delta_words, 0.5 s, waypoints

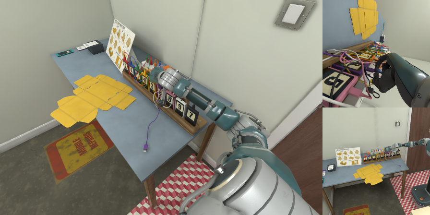R 5 462 645, 35 58 73, -90 0 43, 0, tips 17 39 105, 22 53 107, 6 45 63, -10 43 56, -22 42 51. Base. Head -41 46. Camera 1445, 0 72 69, 100 0 0

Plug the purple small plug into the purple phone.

R right 1 down 11 near 2 tipnear 1 tipright 1 open 1t501506497i499492496m500500500r500500500l500500500 B500500500
